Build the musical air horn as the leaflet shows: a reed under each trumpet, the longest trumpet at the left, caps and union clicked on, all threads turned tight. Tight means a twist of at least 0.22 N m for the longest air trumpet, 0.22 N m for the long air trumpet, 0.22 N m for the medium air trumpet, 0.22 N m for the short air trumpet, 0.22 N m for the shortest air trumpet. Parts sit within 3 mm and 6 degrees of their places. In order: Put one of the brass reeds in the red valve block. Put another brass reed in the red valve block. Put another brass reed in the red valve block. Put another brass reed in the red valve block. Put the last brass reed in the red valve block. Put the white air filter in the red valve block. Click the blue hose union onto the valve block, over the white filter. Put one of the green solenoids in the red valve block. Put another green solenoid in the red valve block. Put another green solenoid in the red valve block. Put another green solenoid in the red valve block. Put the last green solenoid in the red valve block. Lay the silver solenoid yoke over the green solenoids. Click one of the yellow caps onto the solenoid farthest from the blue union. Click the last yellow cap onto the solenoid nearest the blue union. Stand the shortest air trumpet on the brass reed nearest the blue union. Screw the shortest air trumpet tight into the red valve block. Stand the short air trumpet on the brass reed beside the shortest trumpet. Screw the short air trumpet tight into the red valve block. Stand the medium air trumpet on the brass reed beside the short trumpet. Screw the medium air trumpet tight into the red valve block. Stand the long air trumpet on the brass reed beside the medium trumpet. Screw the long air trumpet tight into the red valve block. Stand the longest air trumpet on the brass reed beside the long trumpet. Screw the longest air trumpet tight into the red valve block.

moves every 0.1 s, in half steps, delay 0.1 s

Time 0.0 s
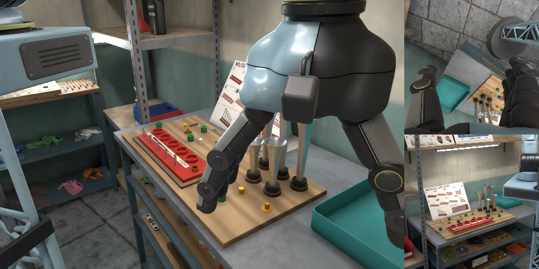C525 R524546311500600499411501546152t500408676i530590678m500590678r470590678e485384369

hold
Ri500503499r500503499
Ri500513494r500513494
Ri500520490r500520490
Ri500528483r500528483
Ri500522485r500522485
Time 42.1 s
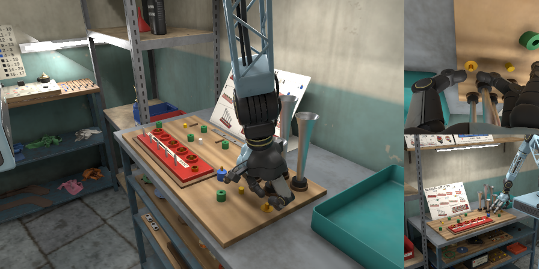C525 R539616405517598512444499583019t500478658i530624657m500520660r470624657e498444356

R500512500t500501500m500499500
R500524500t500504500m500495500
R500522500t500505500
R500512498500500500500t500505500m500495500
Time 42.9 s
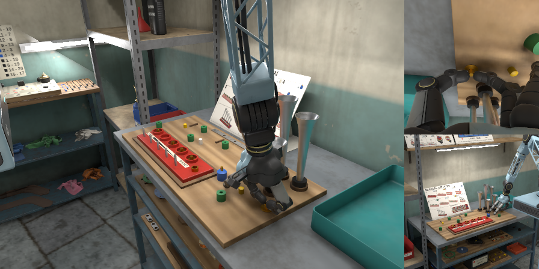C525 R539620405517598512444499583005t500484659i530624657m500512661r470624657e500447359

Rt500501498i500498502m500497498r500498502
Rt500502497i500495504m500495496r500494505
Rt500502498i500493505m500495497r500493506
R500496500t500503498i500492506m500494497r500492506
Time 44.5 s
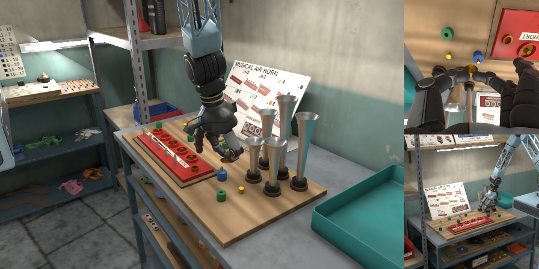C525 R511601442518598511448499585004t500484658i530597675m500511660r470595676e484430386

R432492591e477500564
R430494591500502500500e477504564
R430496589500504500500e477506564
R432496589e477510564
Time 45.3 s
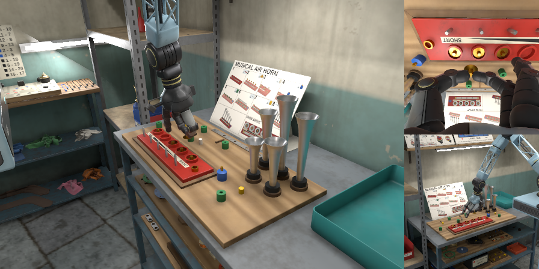C525 R484600479518598511452499588004t500484658i530595676m500511660r470595676e475433410

R430512591e475530568
R432518587502502500500e475534568
R438524583502502500500e475540568
R445530576500504500500e477544566
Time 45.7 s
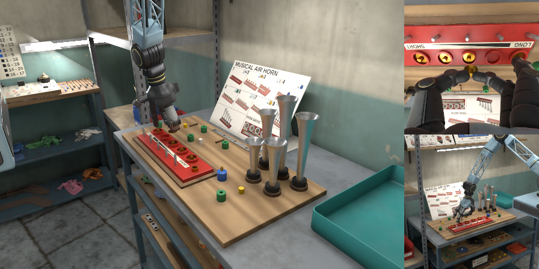C525 R470603498518598510454499589004t500484658i530595676m500511660r470595676e470439424

R460536553e482542553
R476536530e490534535
R493520511
R498504502
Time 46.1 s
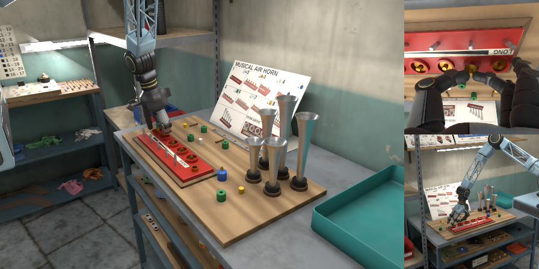C525 R462611508518598509456500590004t500484658i530595676m500511660r470595676e466449436

hold
hold
R500506500
R498512500
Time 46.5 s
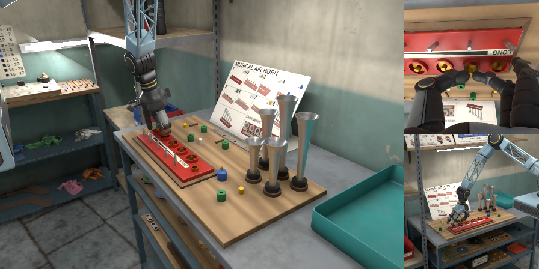C525 R462610508518598510456499590004t500484658i530595676m500511660r470595676e466448436

R498516500
R500516498
R502516498
R502516498
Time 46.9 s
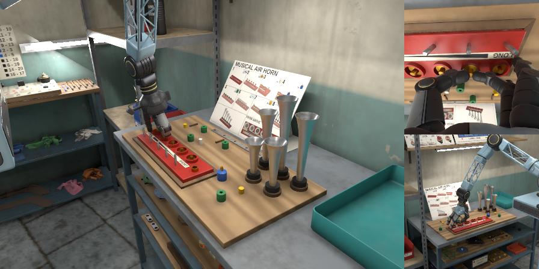C525 R462614508518598511455498590004t500484658i530596676m500511660r470595676e466450438

R500516500
hold
R500510500
hold
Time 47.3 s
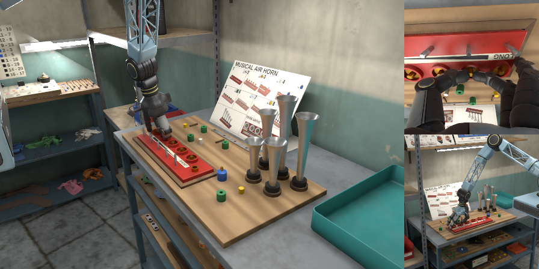C525 R462615508517598512456497590004t500484658i530601673m500511660r470595676e466451438

Rt500504499i500496502m500494497
Rt500501499i500498501m500498499
R502500498t500499500i500499500m500501500
hold
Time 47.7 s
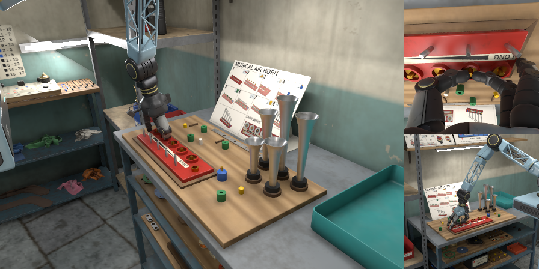C525 R462615508517598511456498590004t500484658i530602672m500511660r470595676e466451438

R502498498t500498500m500502500
R504486500
R512474497t500496500m500504500
R536470493500500504500t500493500i500506497m500508500r500510495
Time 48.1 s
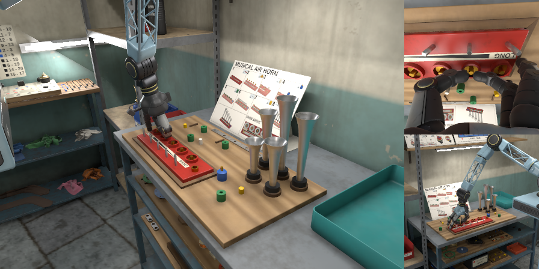C525 R463612508518598510456499590009t500482658i530601673m500514660r470595676e466450437

R565474489499502510500t500494500i500512493r500517491
R593486487499504518500t500497500i500515491r500520488e571516435
R605496486500504522500i500514490r500516489e573528435
R603508487500502524500i500511491m500501500r500513490e583550428
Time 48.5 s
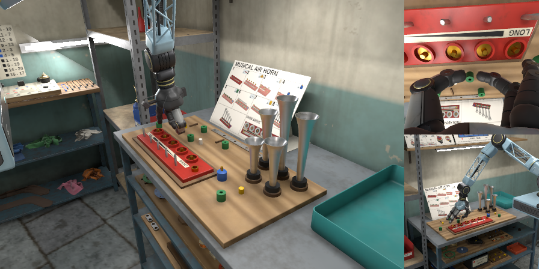C525 R480609505508599509458495590021t500477658i530616664m500521660r470614665e479452425

R595518487502502522500i500508494r500509492e585570428
R573528489501502516500r500506495e566568447
R546530495501502508500
R518520499i500501499
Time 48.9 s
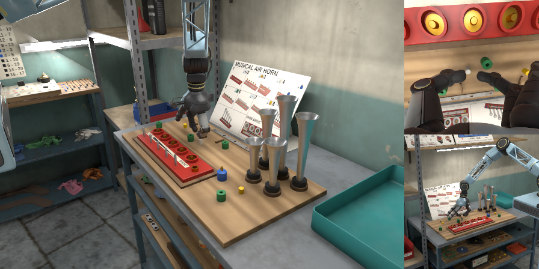C525 R495613503496599509459490591021t500477658i530624657m500521660r470623658e491462415

hold
hold
hold
R500512502t500502500m500498500
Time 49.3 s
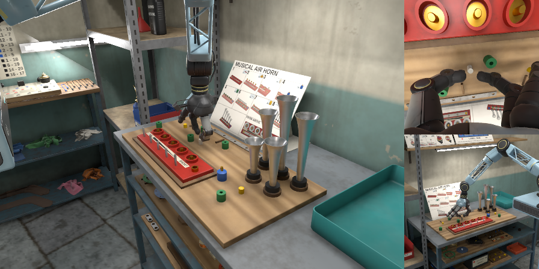C525 R496615503496599510460490591021t500477658i530625657m500521660r470624657e493465414

R502522502t500505500m500495500
R502522500500500502500m500495500
R500514500t500504500m500495500
Rt500503500m500495500
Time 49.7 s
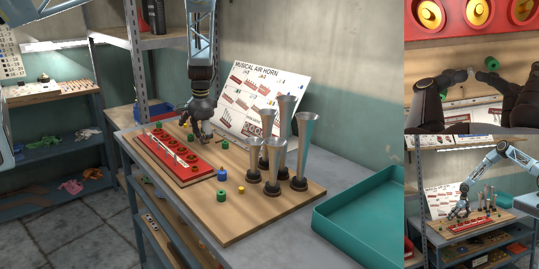C525 R496619503495599509460490591012t500481658i530625657m500516660r470624657e493469415

Rt500503500m500495500
Rt500504500m500495500
Rt500500499i500499501m500498498
Rt500502498i500495504m500495497r500495504
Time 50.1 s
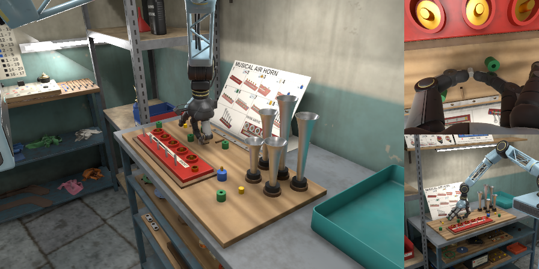C525 R496619503496599510460489591008t500482659i530625657m500514661r470624657e493469415

Ri500493506r500493506
Rt500503498i500492506m500495498r500492506
R500498498i500492506r500492506
R500484496t500504498i500492506m500494497r500492506
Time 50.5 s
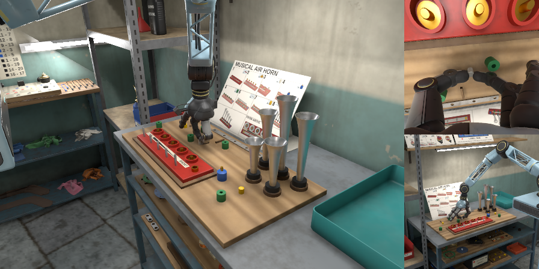C525 R496619503496599510460489591007t500483658i530616664m500513660r470616664e493469415

R499466492i500492505m500493497r500492505
R498454474t500505498i500492505r500492505
R496454450i500492505m500492497r500492505
R495456424i500492505r500492505
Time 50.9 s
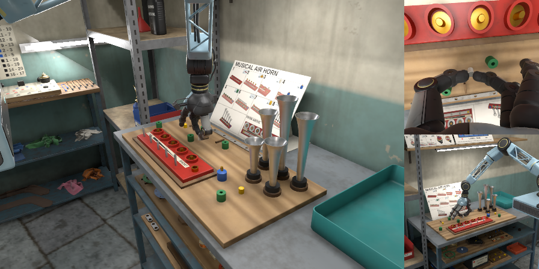C525 R496611497496599510460489591006t500483658i530606670m500512660r470606670e493460409

R491462404t500505497i500492505m500492496r500492505e501436432
R490470392i500492504r500493504e501440428
R490480388e499446430
R490490388e497452434
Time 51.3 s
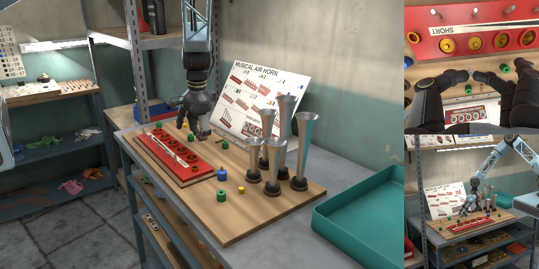C525 R494604479496599510460489591006t500483658i530598675m500512660r470598675e492449399

R490496388i500497501e496460438
R492506392e496468446
R493514404e499480458
R493524430e503494480
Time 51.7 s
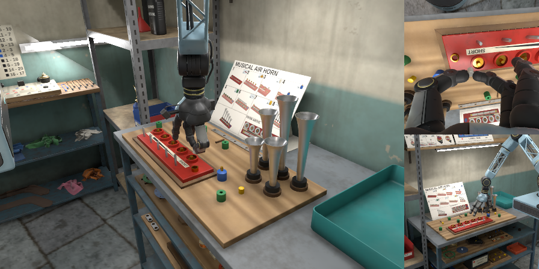C525 R492605453496599510460489591006t500483658i530594676m500512660r470597676e491439384

R495528460e506506498
R497520482e504508504
Re502504502
hold
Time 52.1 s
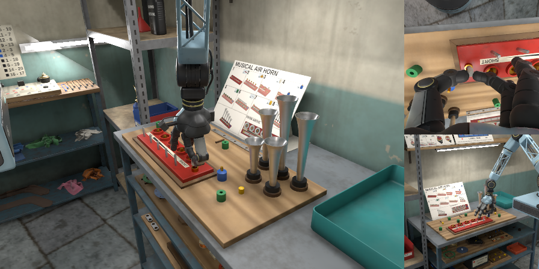C525 R491609448495599510460489591006t500483658i530594676m500512660r470597676e491440384

hold
R504502500498500498500
R504504500
R504506500498500498500
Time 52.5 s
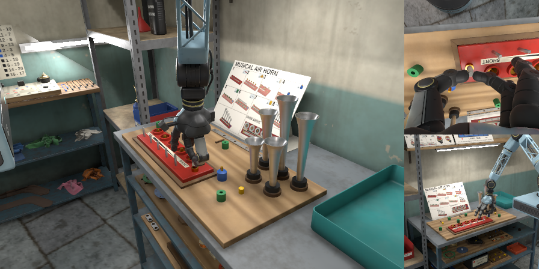C525 R492609448496600509460490591006t500483658i530594676m500512660r470597676e491440385

R502508500498500498500
R500512500
R500516500
R500518498
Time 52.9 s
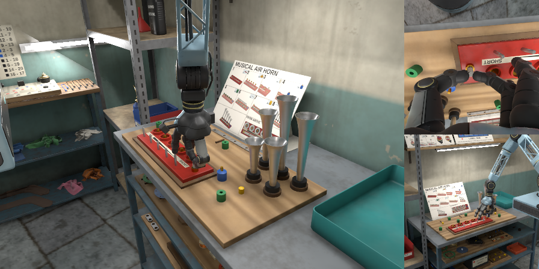C525 R492612448497600508460492591006t500483658i530594676m500512660r470597676e491441388

R500514500
R500508500
hold
hold
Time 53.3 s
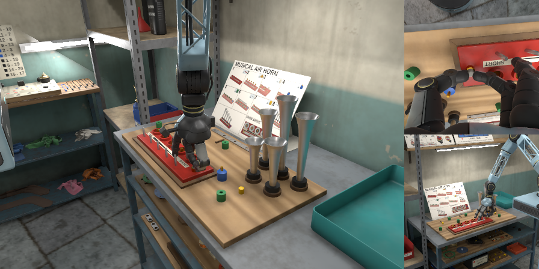C525 R492614448497600508460492591006t500483658i530594676m500512660r470597676e492442389

Rt500503499m500496498
R500500500t500499500m500499500
Rm500501500
R500496500
R502484498t500498500m500502500
R508474497500504500500t500497500i500509496m500505500r500508496
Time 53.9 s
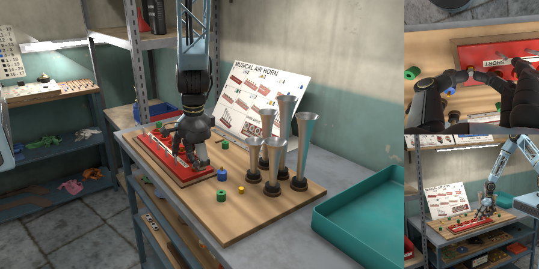C525 R492612448497600508460492591008t500482658i530594676m500513660r470597676e491441388

R522470494498520498500t500494500i500519490m500507500r500516491
R533472492496538498500t500492500i500520489m500510500r500516490
R539480489496550500500t500490500i500517488m500511500r500512491e490484497
R543488487496558500500t500488501i500512490m500511500r500509493e494490500
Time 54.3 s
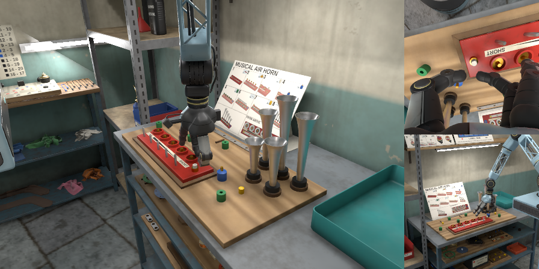C525 R499607446499600506483494598025t500474658i530615665m500523660r470613666e489437386

R543494487494560500500t500492501i500509493r500511491e495496508
R539498491494558500500t500496500i500506495e495500514
R539504491494558500500
R539508489494556500500i500501499
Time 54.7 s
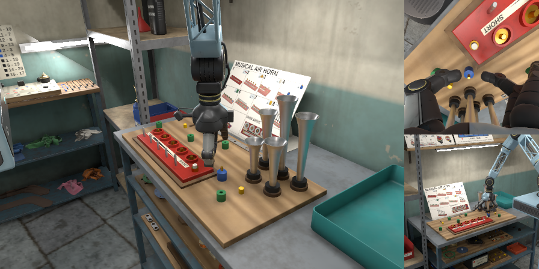C525 R508606443501600502527498596040t500467658i530624658m500530661r470623658e488436388

R533514490496542500500r500501499
R524518494498526500500r500501499
R512514495498512500500
R504504498500504500500
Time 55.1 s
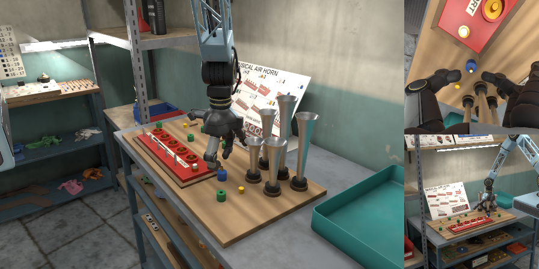C525 R513609442500600500548500588040t500467658i530624657m500530661r470624657e489439391

hold
hold
R500526502t500503500m500498500
R500548502t500506500m500494500
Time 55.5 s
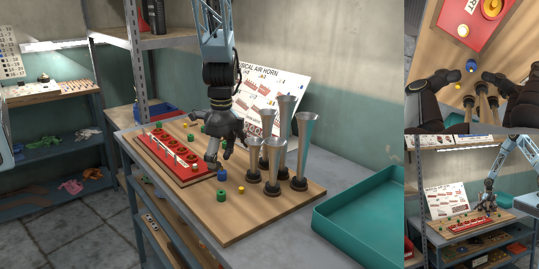C525 R513611442500600501548499588040t500467658i530624657m500530661r470625657e490440392

R500546502
R500524500t500504500m500494500
R500508498t500503500m500494500
Rt500503500m500494500
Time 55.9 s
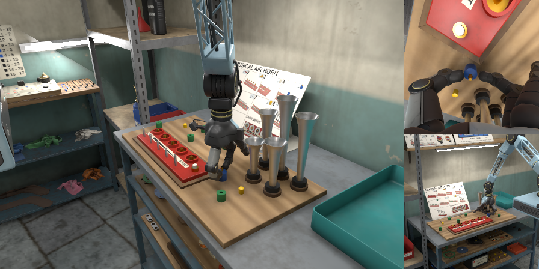C525 R513618442500600500548500588027t500473658i530624657m500523661r470624657e491445395

Rm500494500
R500500500t500502498i500500501m500495497r500499501
Ri500497503r500497503
Rt500504498i500495504m500494497r500495504
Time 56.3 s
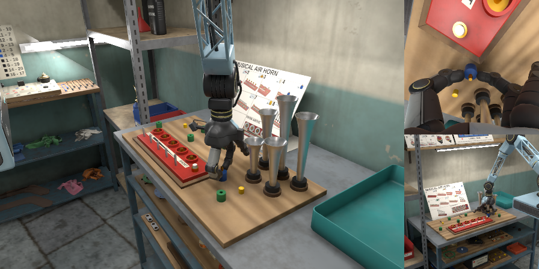C525 R513618442500600500548500588024t500473658i530625657m500520660r470624657e491445395

Ri500497503r500495504
R500498500r500496503
R498482500
R492462501
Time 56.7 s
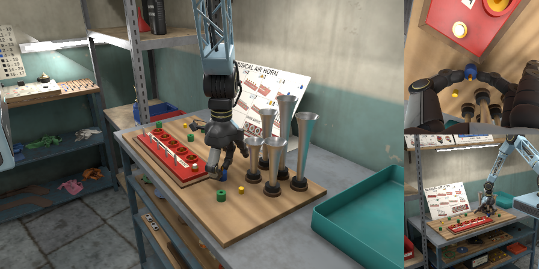C525 R513617442500600500548500588022t500474658i530620662m500519660r470619662e491444395

R474446506i500501499r500499501
R455442511e468452494
R431450521e459450511
R418464524e454458529
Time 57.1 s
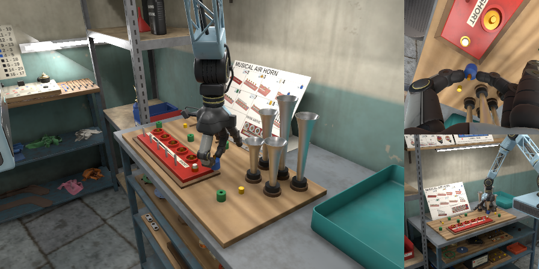C525 R504605444501600501548499588022t500474658i530618663m500519660r470618663e484434394

R425488521
R449508514498500502500t500504498i500502498m500494498r500498501
R476512506t500505498i500501499m500493498r500497502
hold
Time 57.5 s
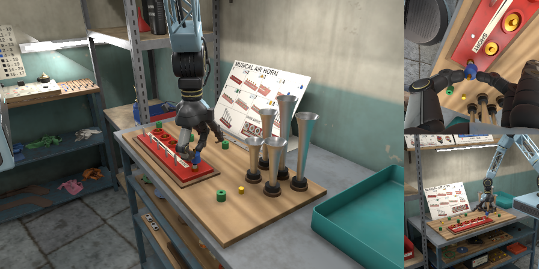C525 R493605448500600500548500588022t500474658i530617664m500519660r470616663e478430401

Rt500507497m500491497r500498502
Rt500508497i500502498m500490496r500498502
hold
R500500500498500500500t500509496i500502498m500488495r500497502
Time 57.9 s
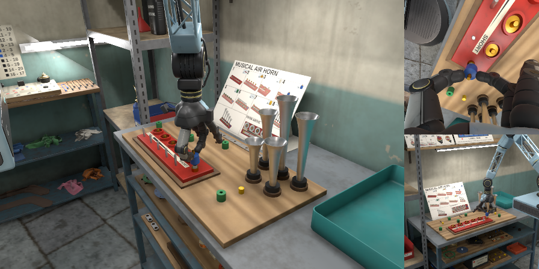C525 R492605448500600500548500588021t500474659i530614666m500519660r470614666e478431401

R498500500496500502500
Rt500510495i500503497m500487494r500497501
R502502500498500502500
R502500500496500502500t500511494i500504497m500485492r500498501
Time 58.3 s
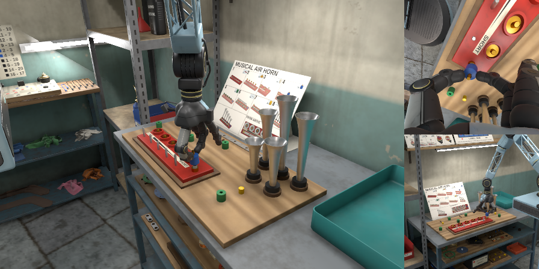C525 R492605448499600498548502588021t500474659i530612668m500519661r470610668e479432401

R500500502496500504500
R500502502496500504500t500512494i500504497m500484492r500498502
R500502498496500504500
R500500500496500502500t500513493i500502499m500483491r500497502
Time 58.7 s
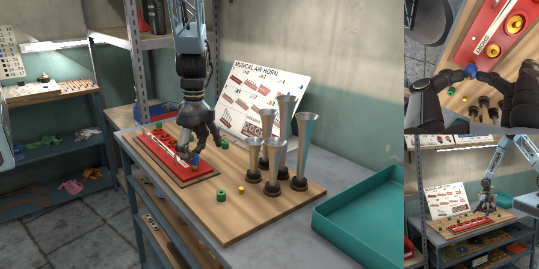C525 R492605448496600495548506588021t500474659i530613667m500519661r470609669e481433400

R500500502496500502500i500501499m500482490
R500502502496500502500
R502502500496500502500t500514492i500499500m500480489r500498501
R502500500496500502500i500496502r500497502
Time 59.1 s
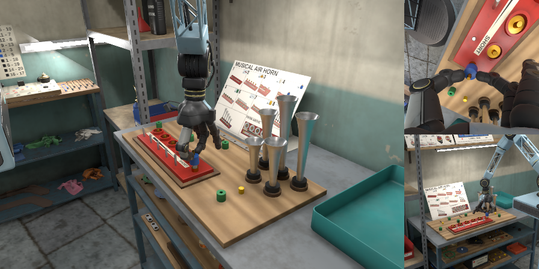C525 R492606448494600492548510587021t500474659i530613666m500519661r470606670e482435400

R500500502496500504500t500515491i500495503m500479488r500497502
R500504502i500493505r500497502
R500508500498500502500t500516491i500492505m500478488
R500512498i500494503m500477487r500498501
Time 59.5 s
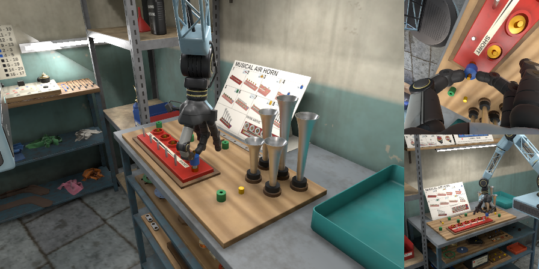C525 R493607448492599490548513587021t500474659i530606671m500519661r470603672e484437400

R500518500
R500524500t500517490i500497501m500476486r500497501
R500526500
R500524500t500518489i500497502m500475485r500497501
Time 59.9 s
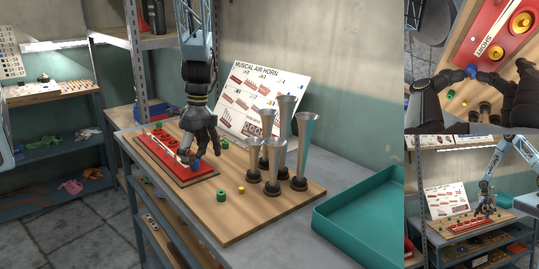C525 R492611448491599490547513587021t500474659i530601673m500518661r470600674e485441402

R500518500
R500516500t500519489i500497502m500473484r500498501
R500522500
R500522500i500497501m500472483r500497502
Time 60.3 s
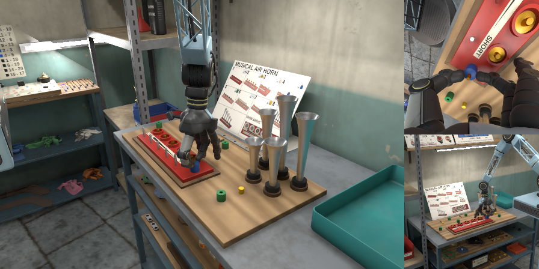C525 R493613448492599490548513587021t500474658i530598675m500518660r470598674e485442403

hold
R498512498
R498504498
R498498498
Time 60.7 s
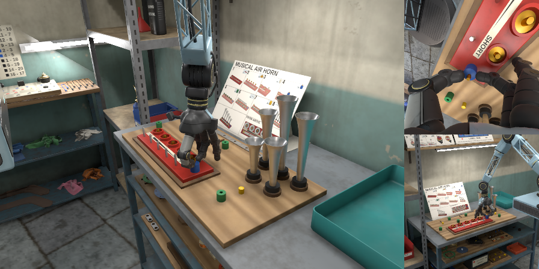C525 R493613448492599490548513587021t500473658i530596676m500518660r470595676e485442403

R498492498
R498492500
R500492500t500515492m500476485r500501499
Rt500512493i500503499m500479487r500503498
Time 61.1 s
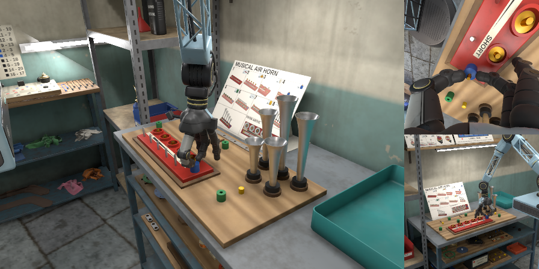C525 R492612448492599490548513587019t500475659i530596676m500518661r470595676e485441403

Ri500505498m500481489r500505497
Rt500512493i500505497m500481488r500506497
R500496500t500511494i500505497m500482489r500506497
R500498500t500505496i500512493m500492494r500511494
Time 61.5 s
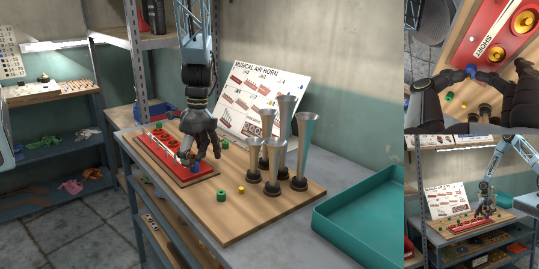C525 R492612448492599490548513587019t500476659i530601673m500518661r470601673e485441403

R500500500t500498498i500520487m500504498r500519488
Rt500495499i500519487m500510499r500519487
R500490498t500495499i500514490m500511500r500514490e503496488
R504474494t500496500m500508501r500507494
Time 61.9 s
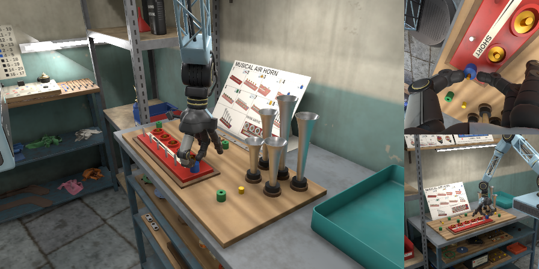C525 R493612448492599490548513587027t500473658i530621661m500523659r470620661e485441403

R512466477502496500500t500498500m500502500
R525472452508490495500
R539484425514484493500r500503497
R550498408517480491500t500501500r500503497
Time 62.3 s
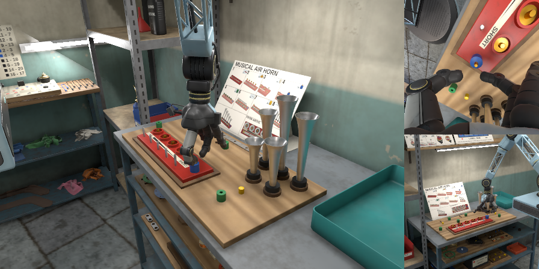C525 R496606441495600493543508590034t500470658i530624658m500527660r470622659e484436396

R555512402519476491500
R551526406519476491500
R542532421518480493500
R526536448512488495500
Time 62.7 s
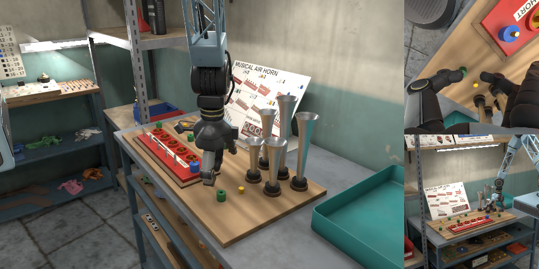C525 R508610420502600508526492596033t500471657i530624658m500527660r470622659e489434377

R516532471
hold
R502504498
hold
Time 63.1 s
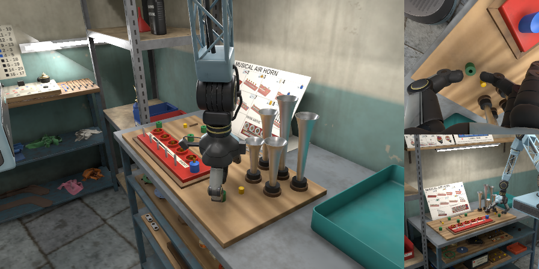C525 R510614416502599510524490597033t500471657i530624658m500527660r470622659e491436376

hold
R500512502500498500500t500503500m500497500r500503497
R502524502t500504500m500496500
R502524502500500500500t500504500m500496500
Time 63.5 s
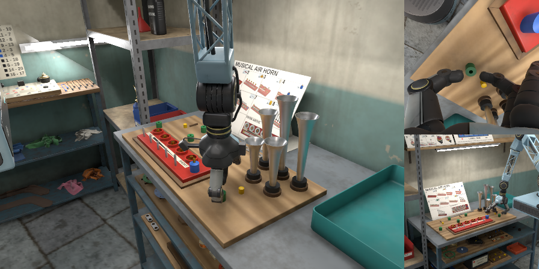C525 R511617416502599510523490597029t500473657i530624658m500525660r470622660e492438378

R502514500t500503500m500496500r500503497
R498504500t500503500m500496500
Rt500503500m500496500
Rt500503500m500496500
